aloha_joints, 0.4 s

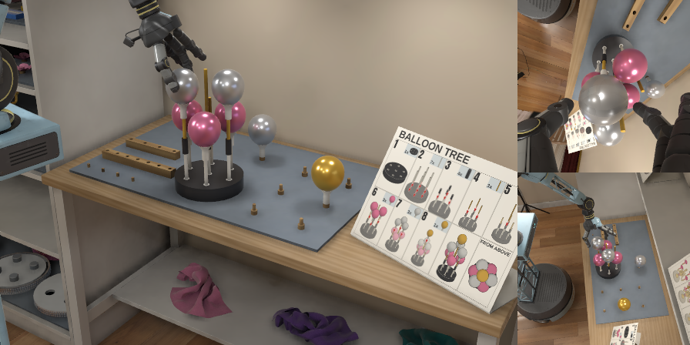R joints -17 21 -4 122 -40 37 16, 636 28 350, 21 -36 -91, 87 50 0, 105, tips 0 -65 176, 30 124 157, 0 63 178, -30 122 159. Torso joints 611. Camera -535 -1323 910, 67 61 -43, 68 -74 0
[-0.303, 0.368, -0.068, 2.123, -0.691, 0.643, 0.275, 0.69, 0.000, -0.065, 0.176, 0.030, 0.124, 0.157, 0.000, 0.063, 0.178, -0.030, 0.122, 0.159, 0.611]

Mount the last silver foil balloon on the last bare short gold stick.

[-0.264, 0.357, -0.045, 1.970, -0.587, 0.798, 0.169, 0.69, 0.000, -0.065, 0.176, 0.030, 0.124, 0.157, 0.000, 0.063, 0.178, -0.030, 0.125, 0.156, 0.611]
